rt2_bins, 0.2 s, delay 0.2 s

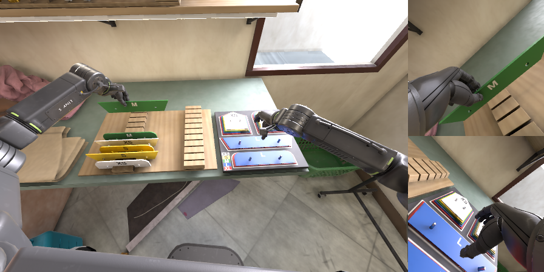R 564 -182 110, 13 2 -99, 97 21 13, 69, tips 12 -2 105, 18 80 105, 4 80 105, -10 80 102, -23 80 90. L 635 380 141, 0 -3 -100, -99 -12 1, 0, tips 13 -35 104, 20 -46 105, 5 -46 105, -8 -34 50, -18 -33 45. Base. Head 4 51. Camera 130 7 582, 63 5 -78, 8 -100 0

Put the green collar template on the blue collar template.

0 129 135 135 117 102 135 36 128 128 128 128 128 128 128 128 128 128 128 128 128 128 128 132 91 135 109 128 120 253 128 128 128 128 128 128 128 128 128 128 128 128 128 127 127 128 128 128 128 128
